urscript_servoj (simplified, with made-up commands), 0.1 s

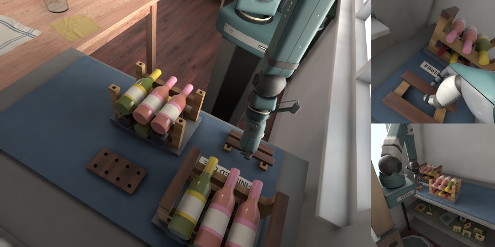R joints -33 40 130 -14 29, 390 253 868, -30 15 -94, 95 17 -28, 12, tips 15 29 124, 16 67 125, 6 44 65. Torso joints 718. Base. Camera 815 226 1427, -53 -27 -81, -61 78 13
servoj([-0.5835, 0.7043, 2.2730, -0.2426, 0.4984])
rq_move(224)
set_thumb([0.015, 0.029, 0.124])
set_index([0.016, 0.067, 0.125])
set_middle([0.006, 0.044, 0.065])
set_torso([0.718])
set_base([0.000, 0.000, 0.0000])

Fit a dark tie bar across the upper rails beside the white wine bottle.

servoj([-0.5804, 0.5725, 2.3025, -0.1239, 0.5352])
rq_move(255)
set_thumb([0.016, 0.034, 0.123])
set_index([0.016, 0.062, 0.124])
set_base([0.000, 0.000, -0.0001])
